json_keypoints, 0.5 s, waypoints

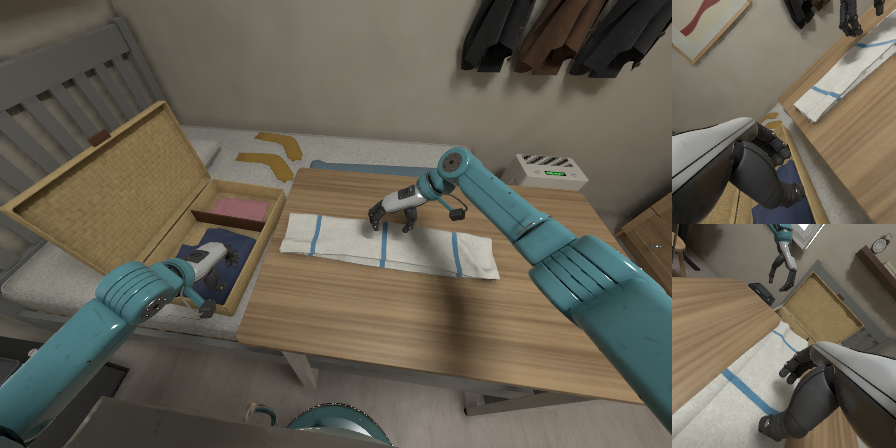R 583 -76 321, 0 2 -100, 1 100 2, 60, tips 15 9 124, 21 84 125, 4 84 125. L 393 297 318, 14 -1 -99, -99 1 -14, 39, tips 15 -20 124, 21 -73 125, 4 -74 126. Base. Head 8 50. Camera 148 11 832, 64 9 -77, 14 -99 0
{"right": {"points": [582.3, -77.8, 441.1, 582.4, -115.4, 320.4, 583.1, -35.7, 321.8], "thumb": [15.0, 9.3, 124.1], "index": [21.5, 84.0, 125.3], "middle": [3.9, 84.0, 124.9]}, "left": {"points": [376.0, 297.7, 437.0, 363.5, 297.2, 314.1, 421.5, 296.8, 322.2], "thumb": [15.0, -20.0, 124.2], "index": [21.0, -73.4, 125.4], "middle": [4.4, -73.7, 125.7]}, "base": [0.0, 0.0, 0.000], "head": [0.139, 0.872]}

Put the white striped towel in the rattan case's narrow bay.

{"right": {"points": [582.9, -68.9, 385.1, 584.2, -107.4, 264.6, 584.9, -27.8, 265.5], "thumb": [15.1, 9.5, 124.1], "index": [21.4, 83.9, 125.2], "middle": [4.0, 84.1, 124.9]}, "left": {"points": [376.2, 297.4, 437.3, 363.6, 296.9, 314.3, 422.0, 296.5, 322.5], "thumb": [14.9, -20.1, 124.2], "index": [20.8, -73.4, 125.7], "middle": [4.4, -74.2, 125.6]}}
